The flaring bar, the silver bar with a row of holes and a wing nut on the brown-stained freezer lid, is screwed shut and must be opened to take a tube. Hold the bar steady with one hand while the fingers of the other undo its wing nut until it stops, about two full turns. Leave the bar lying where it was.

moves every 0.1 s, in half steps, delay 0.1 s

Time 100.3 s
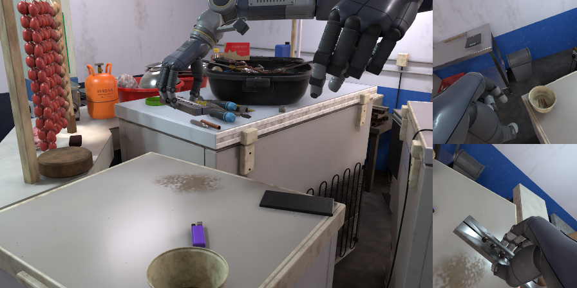C519 R479549473493600504423497436028t518526624i520569626m503568626r487567622l472564609e576496475 L533522370472595516558503581025t514480624i515426625m506456574r490460566l478460559e600542382

R502490506508488504500
R504492502504496502500
hold
hold
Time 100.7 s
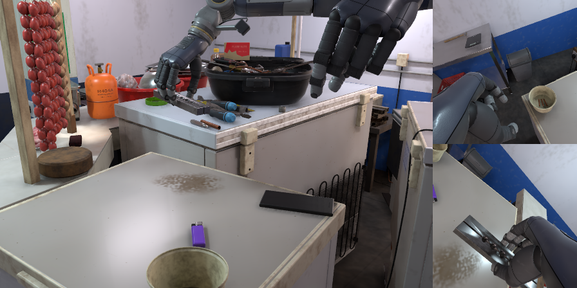C519 R478548475489599509428498430028t519526624i520569626m503568626r487567622l472564609e576496476 L533522370472595516558503581025t514480624i515426625m506456574r490460566l478460559e600542382

hold
hold
hold
R508494499
R510494497
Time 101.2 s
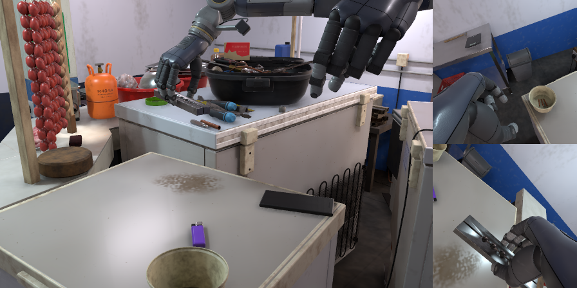C519 R478548474489599509428498431028t519526624i520569626m503568626r487567622l472564609e576496476 L533522370472595516558503581025t514480624i515426625m506456574r490460566l478460559e600542382

hold
hold
hold
hold
R506500500 L504502500
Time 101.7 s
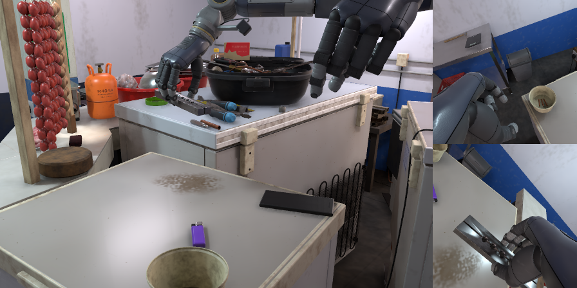C519 R478548474489599509428498431028t519526624i520569626m503568626r487567622l472564609e576496475 L533522370472595516558503581025t514480624i515426625m506456574r490460566l478460559e600542382

R506508500e497504510 L504512500e498512498
R506520500e497516510 L504524500e496526498
R504530500e497532510 L502536500e496536500
R504540500e497542510 L502544500e502542500
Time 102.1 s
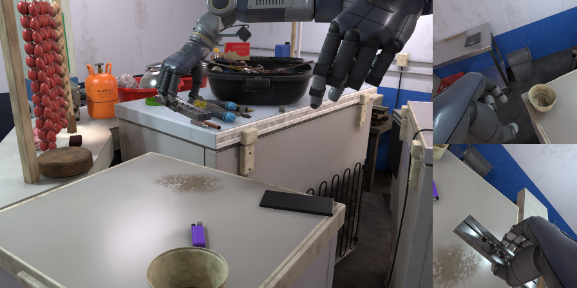C519 R478554474489599509428498431028t519526624i520569626m503568626r487567622l472564609e576501475 L533527370472595516558503581025t514480624i515426625m506456574r490460566l478460559e600548382

R506546500e499544510 L504550500e506546500
R506542500e499542510 L504546500e506546500
R506536498e497540510 L504540500e502542500
R506532498e497538508 L504536500e498538500
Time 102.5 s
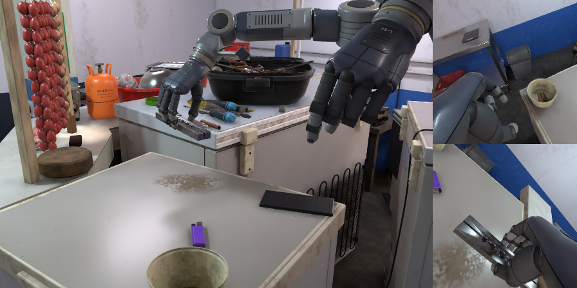C519 R478564474489599509428498431028t519526624i520569626m503568626r487567622l472564609e576510475 L533538370472595516558503581025t514480624i515426625m506456574r490460566l478460559e601558382

R506532498e497538508 L502536500e498538500
R506532500e497536508 L502536500e496536500
R506534500e497538508 L504538500e498538500
R506534500e497538508 L504538500e500540500
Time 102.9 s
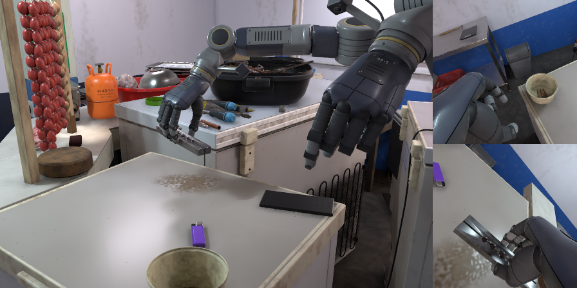C519 R478573474489599509428498431028t519526624i520569626m503568626r487567622l472564609e576519475 L533546370472595516558503581025t514480624i515426625m506456574r490460566l478460559e601566382

R506532500e497536508 L504536500e498538500
R506534500e497538508 L502540498e500540500
R506534498e499540508 L502540498e500540500
R506534498e499538508 L504536500e498538500
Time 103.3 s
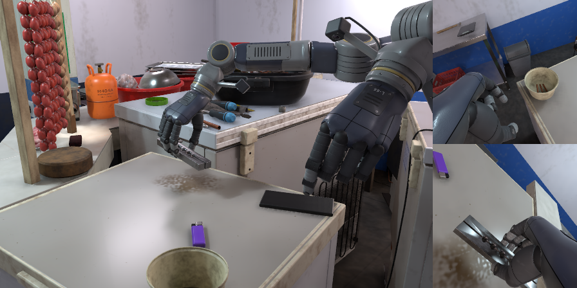C519 R478582474489599509428498431028t519526624i520569626m503568626r487567622l472564609e576528475 L533555370472595516558503581025t514480624i515426625m506456574r490460566l478460559e601575382

R506532498e497536508 L504534500e496538500
R506534500e497538508 L502538500e498540500
R506534500e497540508 L502540500e500540502
R506530500e497536508 L504534500e496536502
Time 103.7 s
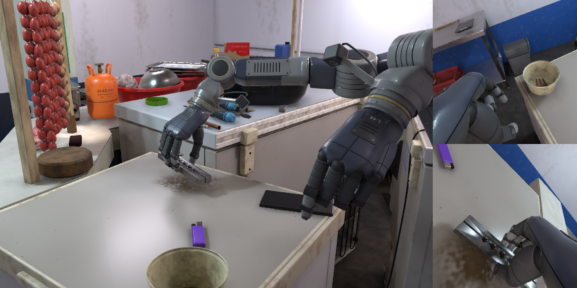C519 R478590474489599509428498431028t519526624i520569626m503568626r487567622l472564609e576537475 L533564370472595516558503581025t514480624i515426625m506456574r490460566l478460559e601584382

R506518500e498530506 L504522500e490530499
R504504500 L504510500e490516499
R504496500
hold
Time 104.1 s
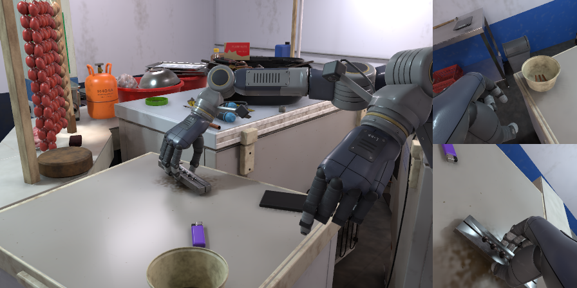C519 R478594474489599508428498431028t519526624i520569626m503568626r487567622l472564609e576541475 L533567370472595516558503581025t514480624i515426625m506456574r490460566l478460559e600588382

hold
L502500500
hold
R504498498
R504502498502498500500
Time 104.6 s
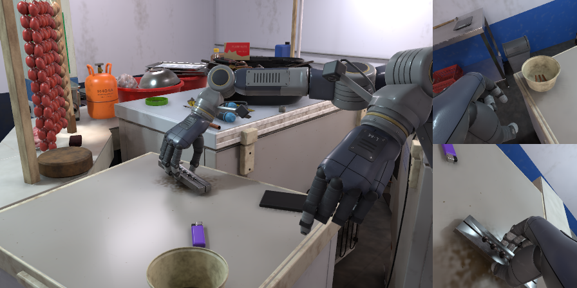C519 R478594474489599509428498431028t519526624i520569626m503568626r487567622l472564609e576541475 L533567370472595516558503581025t514480624i515426625m506456574r490460566l478460559e600588382

R504504500
R506502500
R506502500500500502500
R506502498
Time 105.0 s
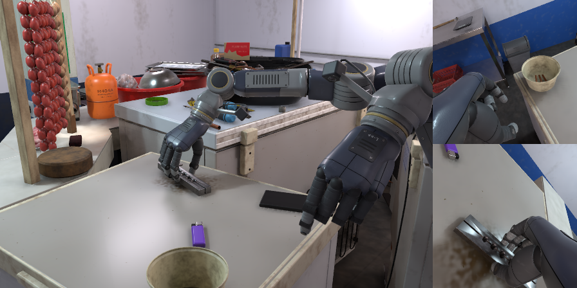C519 R478596474489599509429499430028t519526624i520569626m503568626r487567622l472564609e576542476 L533567370472595516558503581025t514480624i515426625m506456574r490460566l478460559e600588382

R506502498
R504504498
R504502500
hold
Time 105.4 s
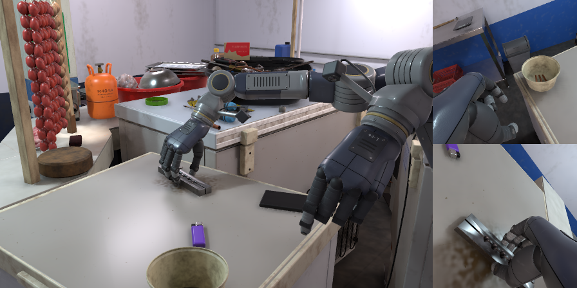C519 R478596474489599509429498430028t519526624i520569626m503568626r487567621l472564609e576542476 L533567370472595516558503581025t514480624i515426625m506456574r490460566l478460559e600588382

hold
R504506500t500526491i500483495m501491497r500497499
Rt500508498i500495499m500497499r500499500
Rt500499500i500501500m500501500r500501500l500501500
Rt500498500i500503500m500503500r500503500l500503500
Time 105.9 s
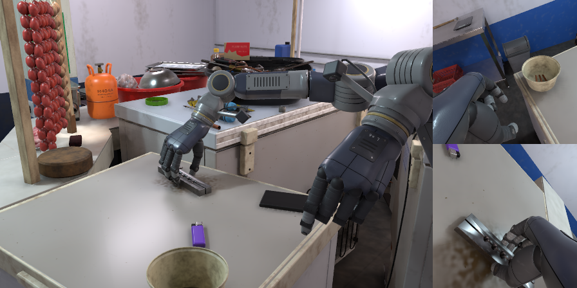C519 R478597474488599509429498430029t519525624i520570626m503569626r487567622l472564609e576542476 L533567370472595516558503581025t514480624i515426625m506456574r490460566l478460559e600588382

Rt500498500i500504500m500504500r500504500l500504500
Rt500496500i500504500m500504500r500505500l500506500
Rt498489500i500510500m500507500r500508500l500513500
R506504500t496489500i501510499m500505499l500512500
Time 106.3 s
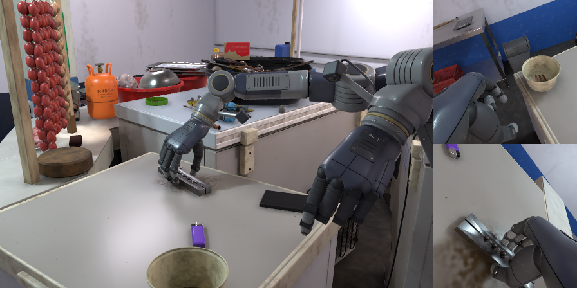C519 R478597474489599509429498430036t519523624i520574626m503573626r487572622l472570609e576542476 L533567370472595516558503581025t514480624i515426625m506456574r490460566l478460559e600588382

Rt496490500i501508499m501503499
Rt496494500
R504500502i500496500
R504492502i500495501
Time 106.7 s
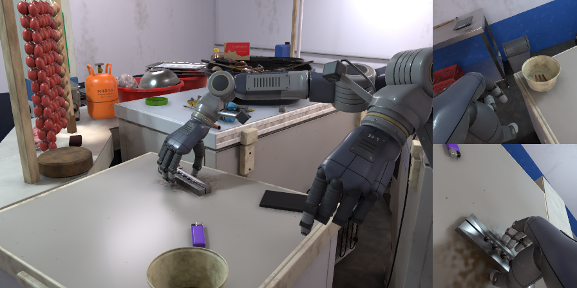C519 R478597474489599509429498430052t514513624i521583625m504577625r487578622l472580609e576542476 L533567370472595516558503581025t514480624i515426625m506456574r490460566l478460559e600588382

R504482502t499500501i500495501
R506468500t501510500i500498500m500498500
R508456501t503520498i500494499m500495499
R514444499498498504500t502503500i500498500m500499500
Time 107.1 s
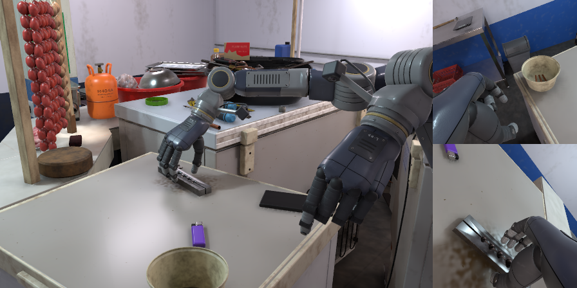C519 R478592474489599509429498430045t514517624i521577625m504576625r487578622l472580609e576540474 L533567370472595516558503581025t514480624i515426625m506456574r490460566l478460559e600588382

R522440501496498508500i500501500m500502500
R534438502493498514500e516486437
R544440505491498519500
R550446505491498519500
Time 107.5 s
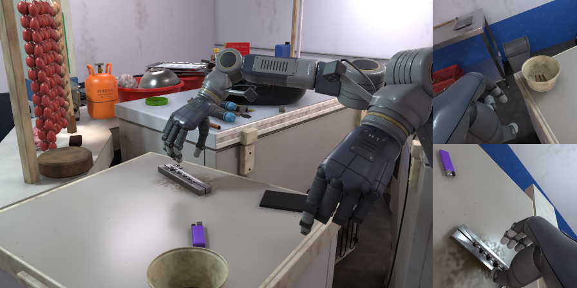C519 R483579474480598505430489429045t515517625i521577625m504577625r487578622l472580609e580537460 L533567370472595516558503581025t514480624i515426625m506456574r490460566l478460559e600588382

R546454505491496517500
R536462504493496514500
R526472506493498510500
R516484503496500506500
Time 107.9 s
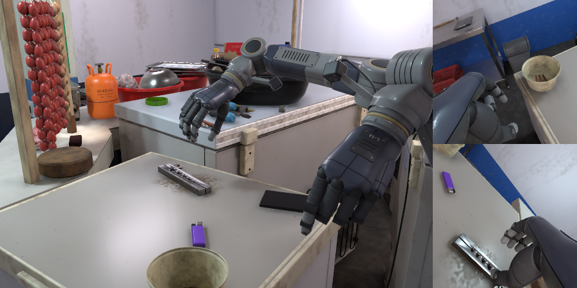C519 R491570475468595499434476429045t515517625i521577625m504577625r487578622l472580609e584536452 L533567370472595516558503581025t514480624i515426625m506456574r490460566l478460559e600588382

hold
hold
hold
hold
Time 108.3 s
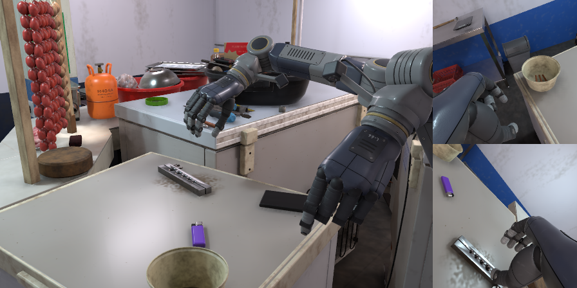C519 R492569475466594497434474429045t515517625i521577625m504577625r487578622l472580609e584536452 L533567370472595516558503581025t514480624i515426625m506456574r490460566l478460559e600588382

hold
hold
R500500502
R498500502
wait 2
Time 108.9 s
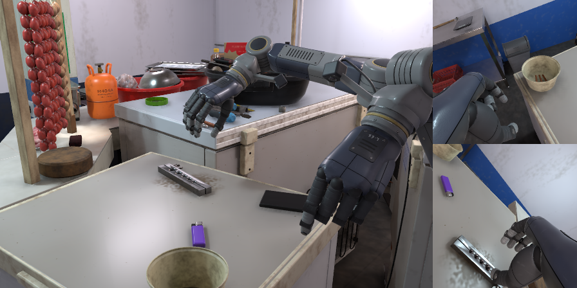C519 R492569475466594497434474429045t515517625i521577625m504577625r487578622l472580609e584536452 L533567370472595516558503581025t514480624i515426625m506456574r490460566l478460559e600588382

hold
hold
hold
hold
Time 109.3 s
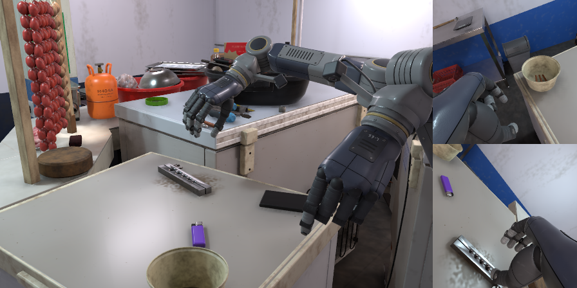C519 R492569475466594497434474429045t515517625i521577625m504577625r487578622l472580609e584536452 L533567370472595516558503581025t514480624i515426625m506456574r490460566l478460559e600588382

hold
hold
hold
hold
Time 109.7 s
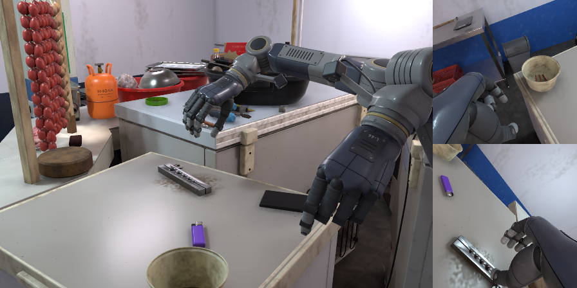C519 R492569475466594497434474429045t515517625i521577625m504577625r487578622l472580609e584536452 L533567370472595516558503581025t514480624i515426625m506456574r490460566l478460559e600588382

hold
hold
hold
hold
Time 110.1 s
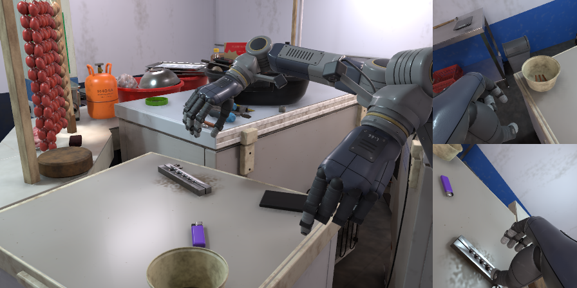C519 R492569475466594497434474429045t515517625i521577625m504577625r487578622l472580609e584536452 L533567370472595516558503581025t514480624i515426625m506456574r490460566l478460559e600588382

hold
hold
hold
hold
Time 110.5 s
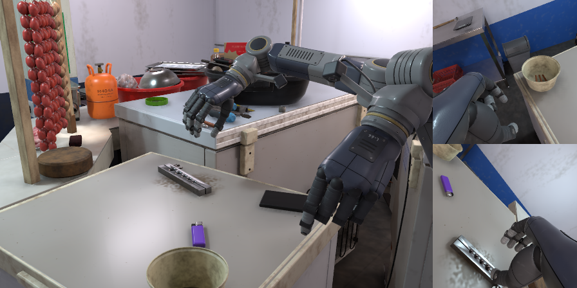C519 R492569475466594497434474429045t515517625i521577625m504577625r487578622l472580609e584536452 L533567370472595516558503581025t514480624i515426625m506456574r490460566l478460559e600588382

done
